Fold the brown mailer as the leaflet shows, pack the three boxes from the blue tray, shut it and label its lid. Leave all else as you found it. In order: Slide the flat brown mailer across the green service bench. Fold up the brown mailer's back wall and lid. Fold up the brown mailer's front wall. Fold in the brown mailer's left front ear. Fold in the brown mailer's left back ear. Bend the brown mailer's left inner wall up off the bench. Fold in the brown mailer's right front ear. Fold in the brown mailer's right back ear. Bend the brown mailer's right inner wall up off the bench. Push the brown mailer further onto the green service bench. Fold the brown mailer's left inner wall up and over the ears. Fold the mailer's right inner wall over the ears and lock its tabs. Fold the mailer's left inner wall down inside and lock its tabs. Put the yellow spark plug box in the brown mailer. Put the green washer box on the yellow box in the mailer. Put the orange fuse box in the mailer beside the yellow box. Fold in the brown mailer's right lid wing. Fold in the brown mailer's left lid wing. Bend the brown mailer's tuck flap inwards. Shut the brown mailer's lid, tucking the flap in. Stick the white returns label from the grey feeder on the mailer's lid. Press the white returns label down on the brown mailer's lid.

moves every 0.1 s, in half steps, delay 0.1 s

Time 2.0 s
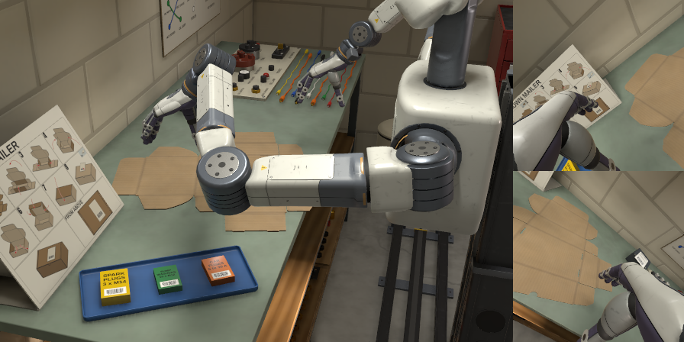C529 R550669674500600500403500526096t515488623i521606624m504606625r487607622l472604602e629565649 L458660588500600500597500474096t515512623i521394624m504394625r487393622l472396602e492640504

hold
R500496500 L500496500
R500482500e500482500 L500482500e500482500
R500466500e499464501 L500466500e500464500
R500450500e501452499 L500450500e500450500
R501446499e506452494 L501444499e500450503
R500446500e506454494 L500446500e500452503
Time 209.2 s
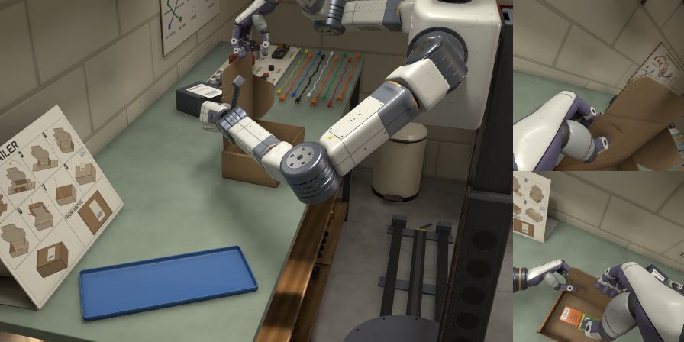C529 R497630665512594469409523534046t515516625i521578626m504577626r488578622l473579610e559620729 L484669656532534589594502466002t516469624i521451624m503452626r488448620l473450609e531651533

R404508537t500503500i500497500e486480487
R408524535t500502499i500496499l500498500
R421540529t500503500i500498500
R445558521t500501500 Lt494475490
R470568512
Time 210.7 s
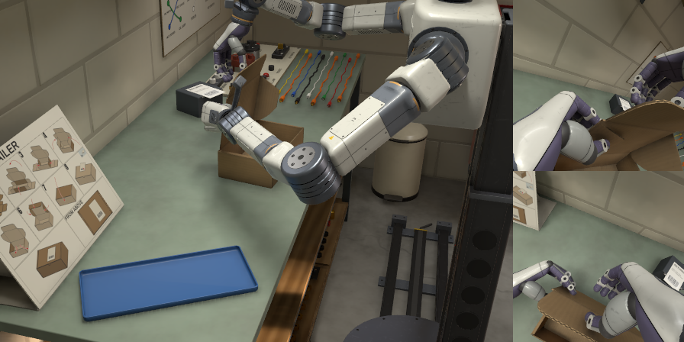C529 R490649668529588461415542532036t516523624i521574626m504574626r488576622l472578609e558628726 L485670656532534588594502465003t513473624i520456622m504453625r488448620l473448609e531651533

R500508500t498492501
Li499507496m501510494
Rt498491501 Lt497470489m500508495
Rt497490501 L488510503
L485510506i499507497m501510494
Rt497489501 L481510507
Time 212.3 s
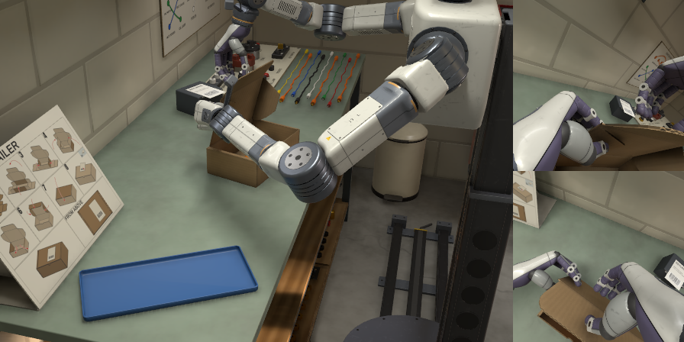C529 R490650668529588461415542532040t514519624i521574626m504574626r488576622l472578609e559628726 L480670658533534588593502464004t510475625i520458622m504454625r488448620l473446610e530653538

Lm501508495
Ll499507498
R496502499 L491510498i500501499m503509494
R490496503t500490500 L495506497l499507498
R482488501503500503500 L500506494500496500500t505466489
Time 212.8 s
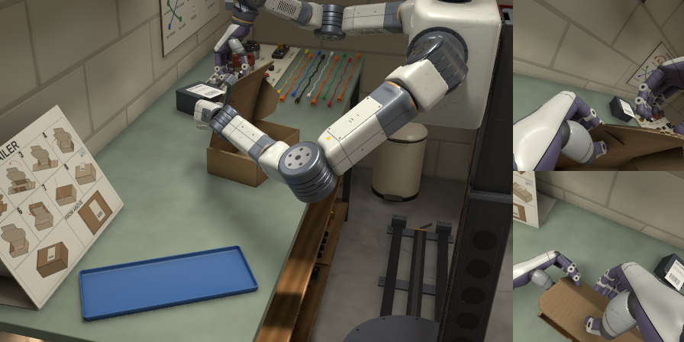C529 R489649668529587461415542532043t514516625i521574626m504574626r488576622l472578609e558628726 L480670658533534588593502464004t510475625i520457622m503454625r488448620l472446611e530653537

R476484494505500511500 L508506492502496506500
R474484486507502519500t500495500e493484496 L515506488503496510500
R475484484508502523500t501498501 L520508489503498512500t505468489i500503499m503511494
R473484484510504522500t501500501 L520510489503498512500i500505498m503512493l500506498
R472484487510504522500t501502500 L520510491503498512500i499507497l500505498
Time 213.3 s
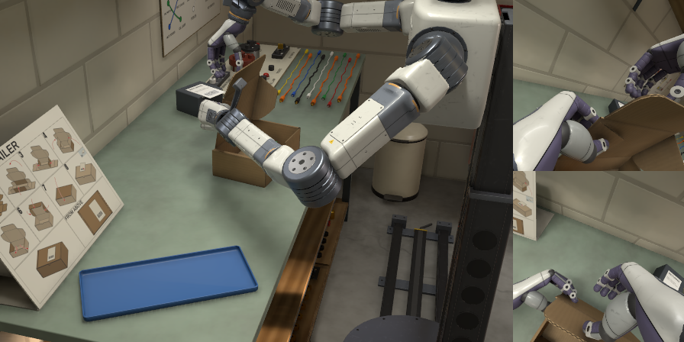C529 R483645666516593466411529535049t514511625i521574626m504574626r488576622l472578609e556625724 L484669656529534590593512465003t513470625i521453624m503452626r488448620l471450610e533655534

R472484487508504523500t501506500 L522510490504498514500t502472489i499510495m502511493
R474484488508502523500t501507500 L524510490504500514500
R479486489507502519500t500506500 L520508491503500512500
Lm503512493l500503499
R495498497 L503508497
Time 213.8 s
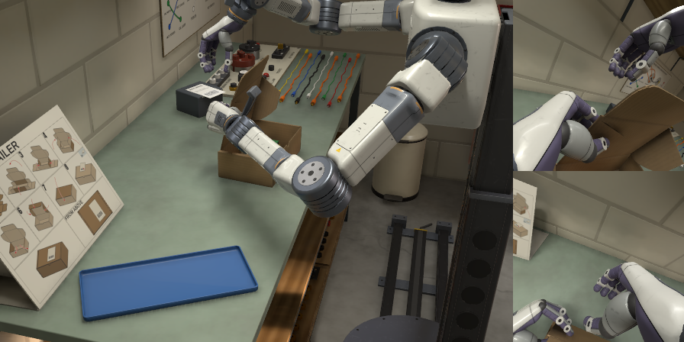C529 R477642664501596472409512539041t515518625i521574626m504574626r488576622l472578609e555623723 L488670654525533591591523466002t514470624i521453624m502452626r488448620l472451609e538659531

hold
Lt501472490i498511495m503513493l501502499
hold
hold
Lt500473490i500511495m501511494
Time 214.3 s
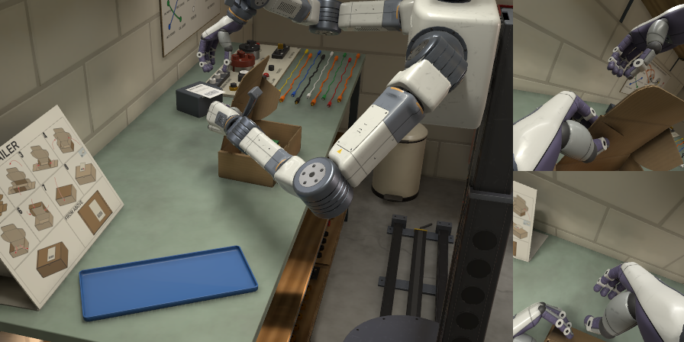C529 R477642664500596472409512539040t515519625i521574626m504574626r488576622l472578609e555623723 L488670654525533591591523466002t514470625i519453624m504452626r488448620l472452609e538659531

R499500498
Lm500510495
Lm499509495l502502499
hold
hold
L493506504498500492500i498511494m504514491
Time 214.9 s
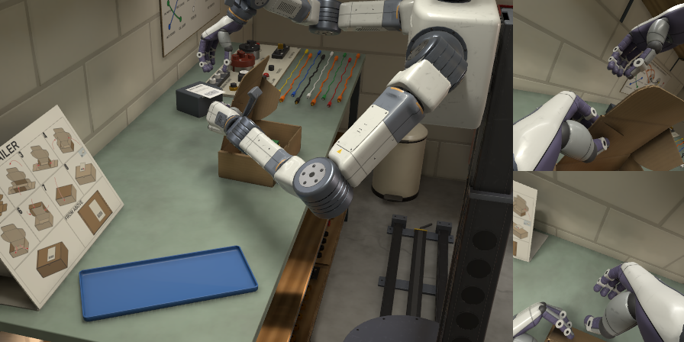C529 R477642663501596472409512539040t515519625i521574626m504574626r488576622l472578609e555623722 L488670654525533591591523467002t513470625i521453624m502452626r488448620l472452609e538659531

R500500500 L486506508495500487500e472472503
R506500498500498500500 L480508509491500482500e467466509
R510502497 L480510509491502482500i501510495m502512493e472472511
R512502497500496500500 L482514511492502484500
R511502495500496500500 L484516510495500487500m501510494
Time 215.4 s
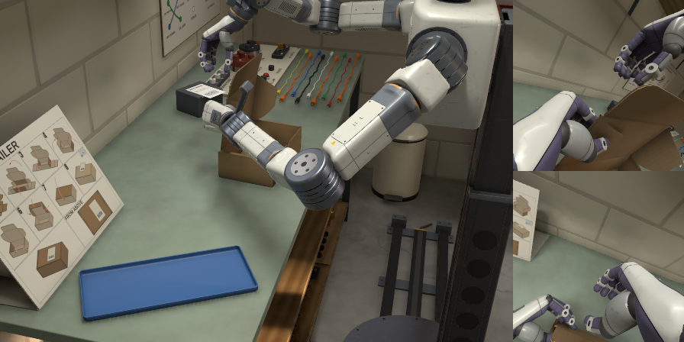C529 R478642663501596472408512538040t515519625i521574626m504574626r488576622l472578609e555624723 L484669656530534589593511465002t514470625i520453624m504453626r488448620l473452608e532653533

R511502495499496498500 L491516506496500491500t499472489i499511495m500509495
R513502495499496498500 L497516505t498472489m499507496
R517504494498498494500 L499516504
R523506492496498493500 Li495512494m501510495
R527510491496500491500t500497500
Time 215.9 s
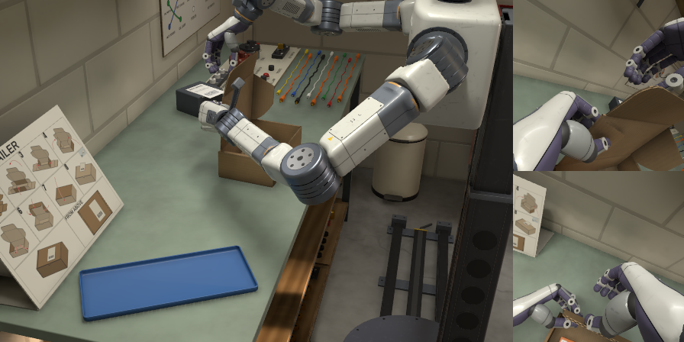C529 R483642661503596471407514535037t515522625i521574626m504574626r488576622l472578609e556625724 L483670656531533589593506465002t515471625i525454624m504453626r488448620l474453608e531652534

R527514493496500491500t500495500 Lt497471489m500508496
R525518491497500488500t500493500 Lm499506497
R523522492497500488500t500491500
R519526493495500489500t499490500 Li497509495m502509494
R517530493495498489500t499489501
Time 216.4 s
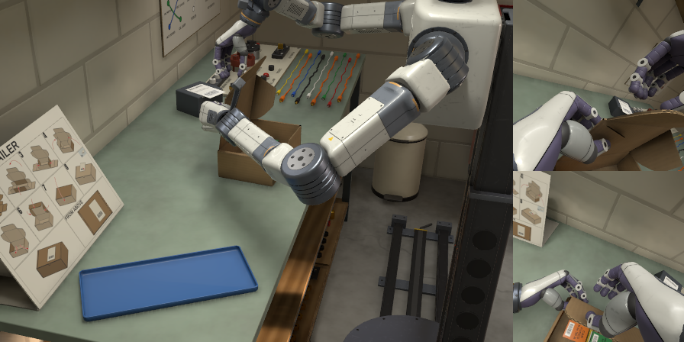C529 R489645658511594468409522535035t516525623i521574626m504574626r488576622l472578609e557627724 L484670656532534589593506464003t514473625i522456623m503454626r488448620l474452608e531652534

R515534494497498488500t499488501 Li498507496m502510494
R511534495497500488500t499488502 Li501504498
R508526498t499488501
Rt499488501 Lm501507496
Li499506497m500506497
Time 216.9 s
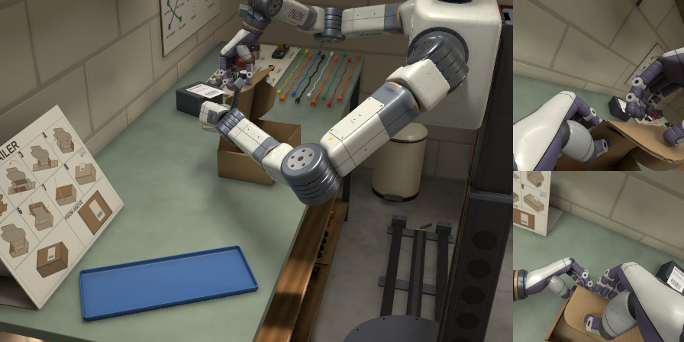C529 R493650657518592466411530534042t516518624i521574626m504574626r488576622l472578609e558630724 L484670656532534589593506464003t514473625i521455623m505454625r488448620l474452608e531652534

Rt498493501 Lm500505498l499502500
Rt498495501
Rt498497501 Lt499469488i501506497m500507496
Rt498499500
Rt498500500
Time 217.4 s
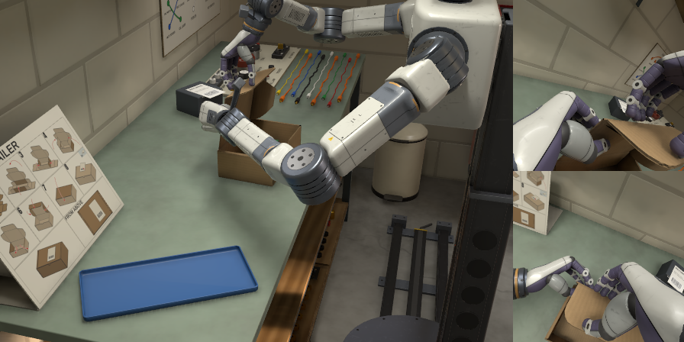C529 R493650657518592466411530534045t515514625i521574626m504574626r488576622l472578609e558630724 L483670656532534589593506464003t514472625i520455623m504454626r488448620l473452609e531652534

Lt498470489i499507496m502510494
R496506501t498500500
R495510503t498501499
R495518512499500498500t498502499
R495526520499502498500 Li497508496m501509495
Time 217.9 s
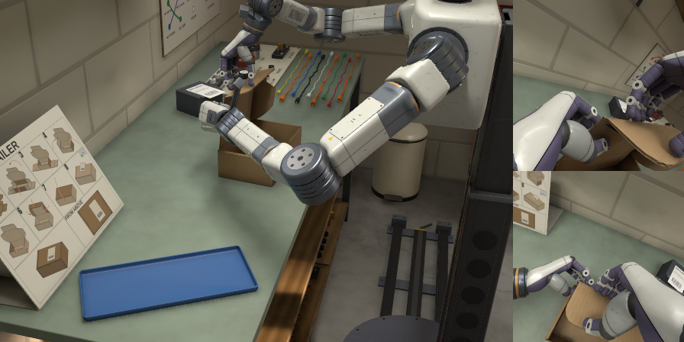C529 R493651657518592465411530534045t515515625i521574626m504574626r488575622l472578609e558630724 L483670656532534589593506465003t514472625i522454623m504453626r488448620l473453609e531652534

R496534526499502496500t498504500r499500500
R497540530498502494500m500502500r499502501e517510518 Li498508497m500507496
R499544529497502490500t499504500r499503501 Li501505498m498504498
R498546532497502490500m499505502r498507502
R500554533t499504499m499508503r498510502 Lm501509495l500503498
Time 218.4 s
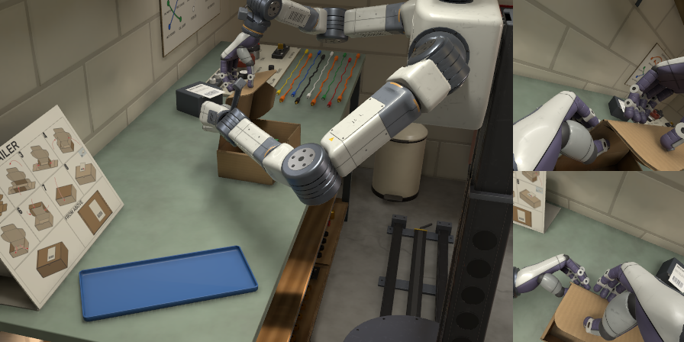C529 R493654660520591464411532534040t515517625i521574626m505569623r489567619l472578609e560631727 L484670656532534589593506464003t513472625i519455623m504453626r488448620l473451610e531653534

R499556535498502492500t498504499m499505502r497511503
R500554531498502492500m500501500r497516505
R498534523497500495500m500498500r499504501 Lm501508496
R499520513t495504500r501500500
Rm500499500 Lm500507496
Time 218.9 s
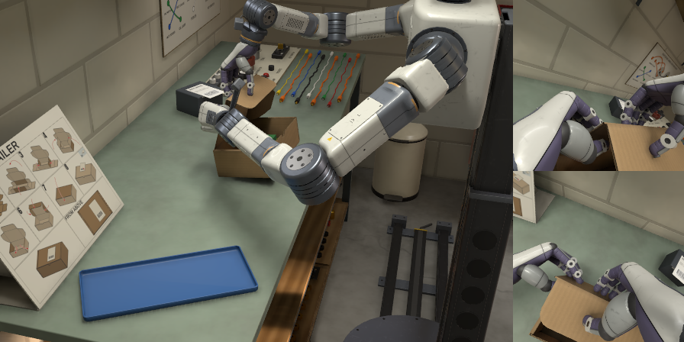C529 R494662666524589462414538534042t517518624i521574626m504576626r486577622l472578609e563635729 L483670656532534589593506464003t513472625i520455623m506453626r488448620l473450609e531653534

Rr501498500 Lm498505497
Rt494505499m500499499
Lm499507496
Rt493505499 Lt501470489m501509495
hold
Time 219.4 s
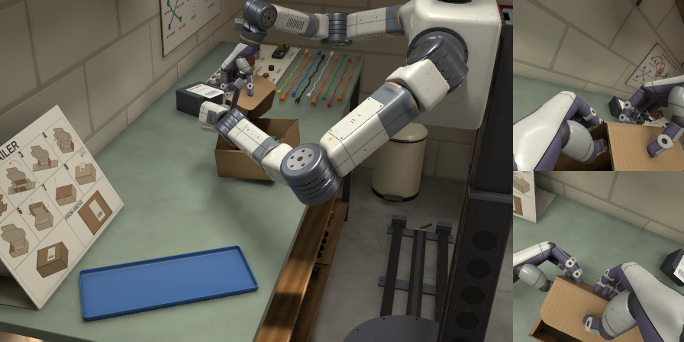C529 R494662666524589462414538533041t517519624i521574626m504576625r488576622l472578609e563635729 L483670656532534589593506464003t512472625i520455623m504452626r488448620l473450609e531653534

Rm501498500
R500510506502500501500 L496510499t499483495i500502499m498505497l500502499
R502508506 L495506489t499498500i500501500m497500500l499500500
R501506504503500503500t494505500r500499500 L492504477t499502500i500498500m498498500r500498500l499498500
R501504504503500503500 L487504466t499504500i500496500m500496500r500496500l500498500
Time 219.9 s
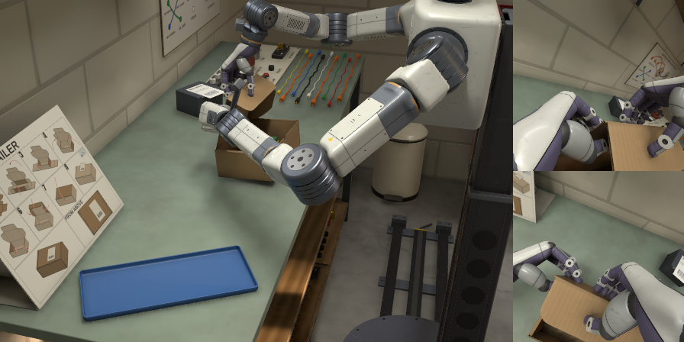C529 R494662666523590463413537534041t515518624i521574626m505574625r488575622l472578609e564635729 L483671656532534588593506464005t513474625i520454623m505452626r488448620l474449609e532653533

R501504504503498503500m499500500 L485500458t500507499i500488501m501485501r500491500l499490500
Rt496505499m499501500 L485500450t502516499i500472502m500470501r500480501l498475500
L488498437t503527498i500462502m499465499r500468501l499471501
R499504502t498504499r500501500 L488500414t502528499i500463502m499468499r500469502l499466497
L488502398i501471500m499480500r500473501l499475495
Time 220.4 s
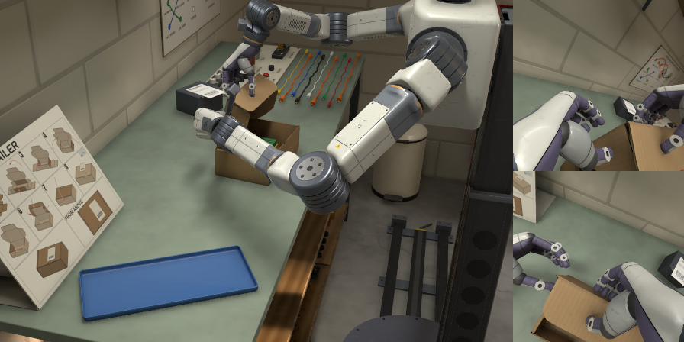C529 R495662666522591464412535533040t512519625i521574626m504575625r488575622l472578609e564635730 L480671643531534589594505465061t515496624i520420626m505418626r488421622l472422610e539655525

Rt499504499 L485502388t501508500m499484499r500483500l500483494
Rt500504499 L484506409496508507500t500502500i501493499r499490499l501492496
L482514455487524522500l501496498e497500503
Rt501504499 L480524495478536535500
Rt502504499 L479526516474542542500r500499500l500499500
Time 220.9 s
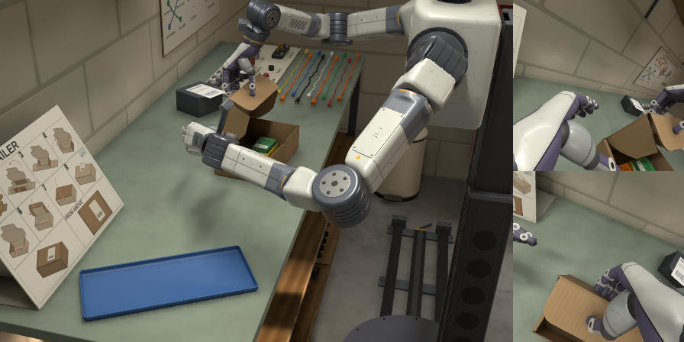C529 R495662666522591464412534533041t512519624i521574626m504575625r488576622l472578609e564635730 L477672623536542583589512456096t515509624i521398625m504398625r487398622l472399604e542655521

Rt502504500 L479528516474544542500
Rt502505500 L481526513474544542500
L481526513474542542500
L483526513474542542500
Rt502505500 L483528515474544542500
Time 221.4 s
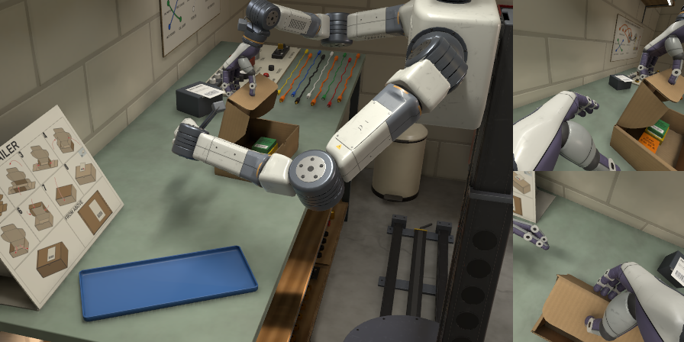C529 R495662667522591464412535533041t514519624i521574626m504575625r488576622l472578609e564635730 L473680625541572556559525424096t515509624i521398625m504398625r487397622l472398604e531653534

L483528515474542542500
L483528515474542542500
Rt502505500 L485528514472542543500
L488524511478536535500
L493514506489520520500
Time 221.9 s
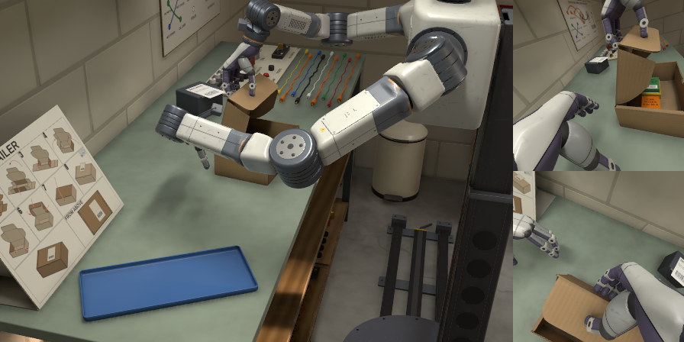C529 R495662667522591464412535533041t514518624i521574626m504575625r488576622l472578609e564635730 L468688627526594524518520404096t515509624i521398625m504398625r487397622l472398604e523647546

Rt502506500
hold
Rt502506499
hold
hold
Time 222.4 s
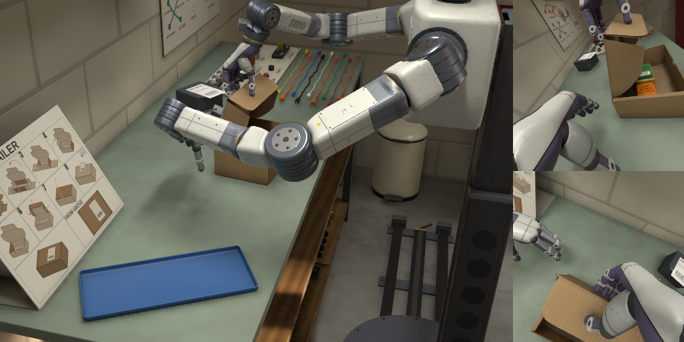C529 R495662667522591464412535533040t515519625i521574626m504575625r488576622l472578609e564635730 L468689627522596520512518402096t515509624i521398625m504398625r487397622l472398604e523647547

R512512499507504517500t502505499
R527518499512506530500
R536522495514504536500
R535522493513502534500t501504500
R534526489512500532500t499504500m501499500
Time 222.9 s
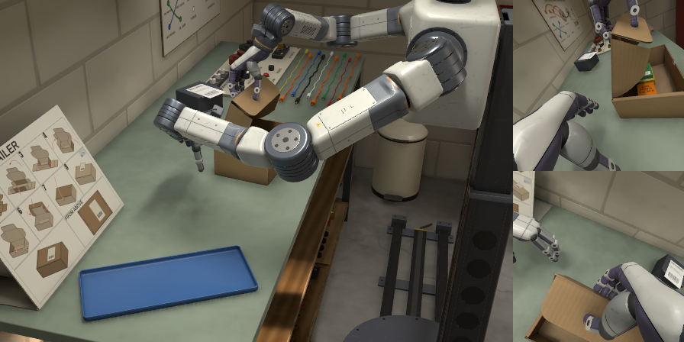C529 R499664666504595470408516537039t518520624i521574626m504575625r488576622l472578609e571639735 L468689627522595520512518402096t515509624i521398625m504398625r487397622l472398604e523647547

R530526490511500528500t498503500
R519520493509500518500t497503500
Rt496502500
hold
Rt495502500
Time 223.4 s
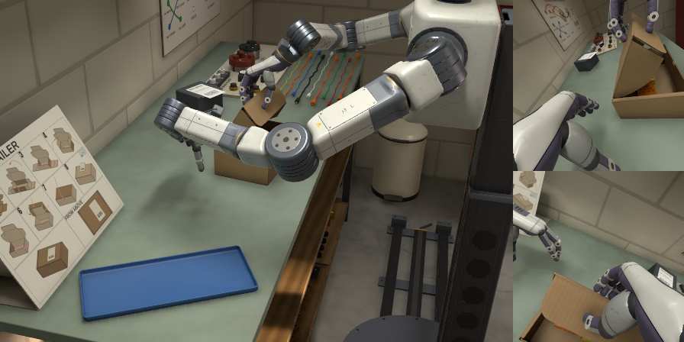C529 R504667664489597477407498537039t518520624i521574626m505575625r488576622l472578609e574642736 L468689627522595520512518402096t515509624i521398625m504398625r487397622l472398604e523647547

Rt495502500m499500500
Rt495502500
Rt495502500 L503510518
Rt495502500 L515528556498502501500e496506532
L523546589498504501500
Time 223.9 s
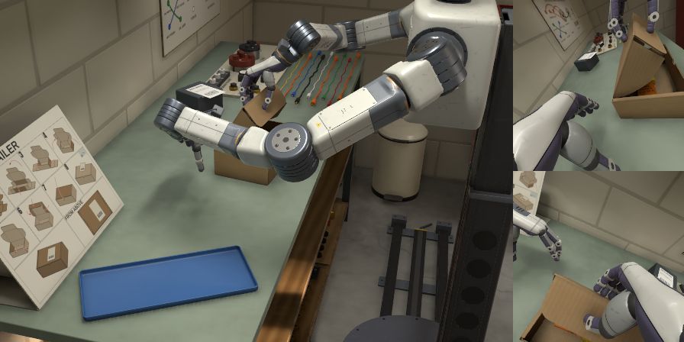C529 R504668664489597477407498537040t516520625i521574626m504575625r488576622l472578609e574642736 L468690629522595520512518402096t515509624i521398625m504398625r487397622l472398604e523648549

Rt495501499 L527554604500504500500
L527552596500504500500
L531542579
R501508502501502502500 L531532554
R506514498504502507500 L531524531
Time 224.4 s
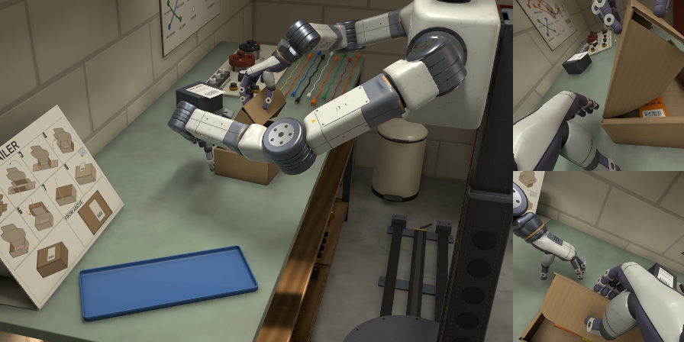C529 R504668664489597477407498537041t514518624i521574626m504575625r488576622l472578609e574642736 L476701651523596519509517402096t515509624i521398625m504398625r487397622l472398604e523653564

R514520496506502515500t498503499 L525514516
R519526495510502522500t498503500
R525534493511502526500t499503500m501500500e521524503
R525536491511502528500
R523536492512500530500t499504500
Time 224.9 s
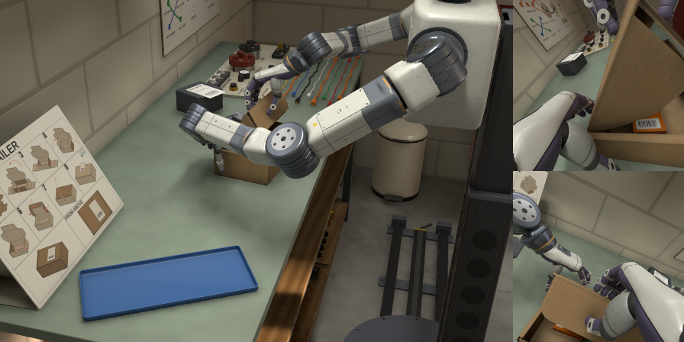C529 R508672662474595483409482538041t514518624i521574626m504575625r488576622l472578609e578647736 L480704654522596519509517402096t515509624i521398625m504398625r487397622l472398604e524654564

R523536492514500529500r500499500
R517530493510500524500t500504500
R507520496505500513500
hold
Rm499498500
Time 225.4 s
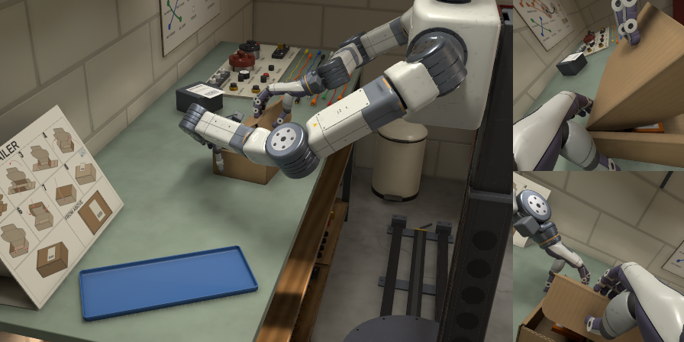C529 R512678661457590490414463536041t514519625i521574626m505576625r488576622l472578609e582652735 L480704654522596519509517402096t515509624i521398625m504398625r487397622l472398604e524654564

Rr500498500 L500502500
Rt500504499
R501508502503500503500t501504499
R506516500505500511500m500498500
R510524499507502517500
R510528499507502519500r500498499
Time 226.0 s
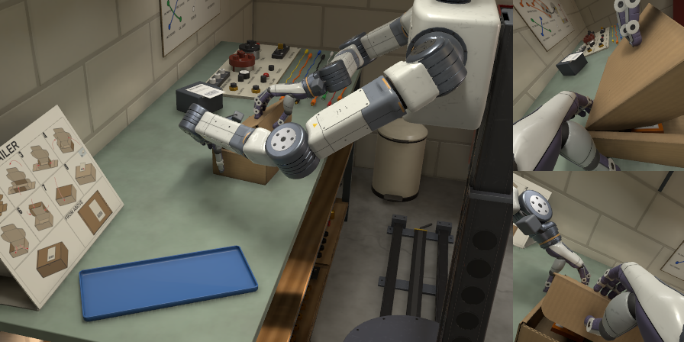C529 R512679661453588491416458535042t515518624i521574626m504576626r488576622l472578609e584655735 L480704654522596519509517402096t515509624i521398625m504398625r487397622l472398604e524655564

R508528500509502518500m500497500e513518493
R508528500509502518500e513516493
R508530500509502520500t500505500e512518491
R508530498508502521500m500497499
R506524498506500515500t500506500
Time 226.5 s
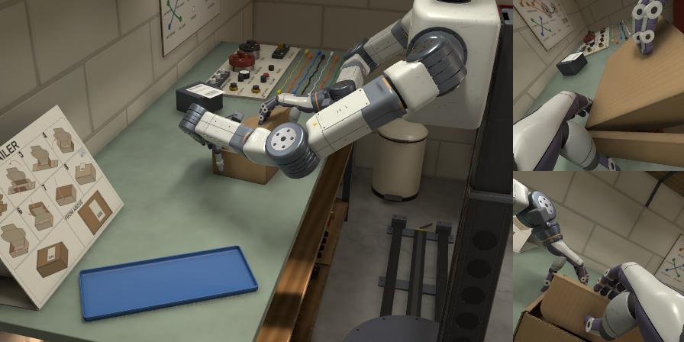C529 R515685660439579498424443532042t515518624i521574626m504575626r488575621l472578609e587659733 L480704654522596519509517402096t515509624i521397625m504398625r487397622l472398604e524654564

Rr500499500
R501506502
Rt500506500
Rm500497499
R499502502499502498500t500506499r500499500
R497498503494504477500 Li501501500
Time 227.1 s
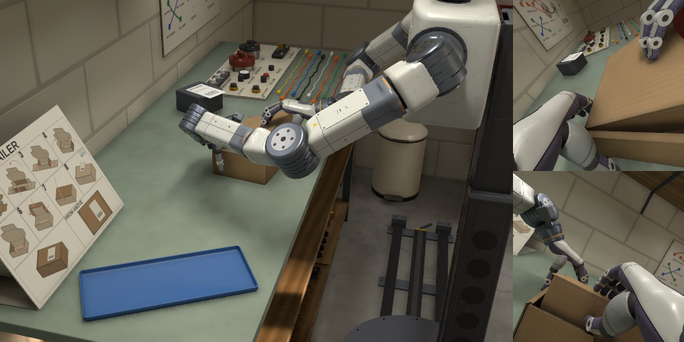C529 R515687660436576499427439531041t515518625i521574626m504575626r488575621l472578609e588660733 L480704654522596519509517402096t515509624i521397625m504398625r487397622l472398604e524654564

R496494501490506455500
R501502498485504442500t499507499e471480499
R507514496481502445500r500499501
R511522495483500459500m499495499r500500501
R509524496490500476500t500501500r500501500
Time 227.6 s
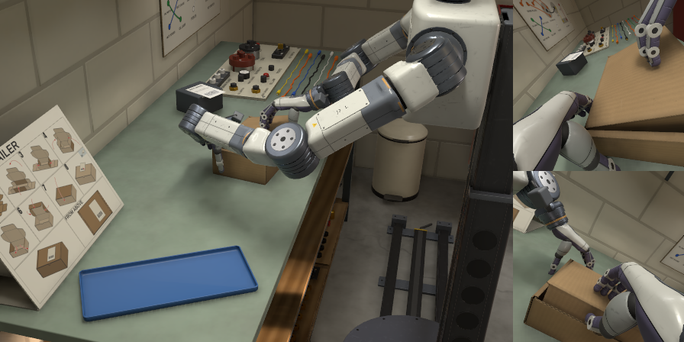C529 R517689659468594491412473538036t514524624i521574626m504575625r488574622l472578609e584657732 L479704654523596519509517402096t515509624i522398625m504398625r487397622l472398604e524654564

R505524497495500487500t500496500
R504522499t500495501
R500518500499500496500m500499500
R500516500t501497500m501500500 Li499500500
hold
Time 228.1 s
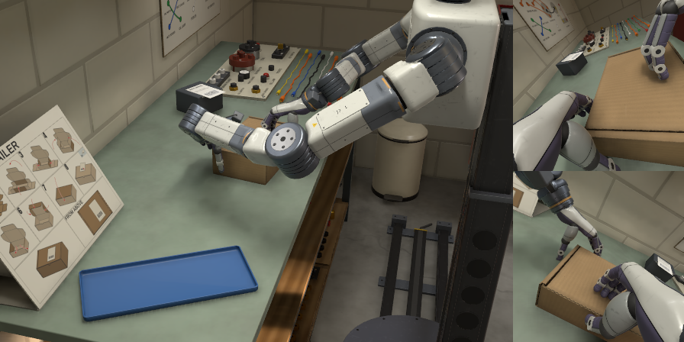C529 R518694659476596488409483539038t514520625i521574626m503572624r488575621l472578609e585658732 L480704654522596519509517402096t515509624i522398625m504398625r487397622l472398604e524654564

R502508499m501502501
hold
Rm500502501
Rm500503502
R499498498t500503500i500497499m500501501r500496500l500497500 L491496498t500486501i501513501m500512500r500511500l500509504
R501480498t500509499i500494499m500500501e490488503 L480490493500502500500
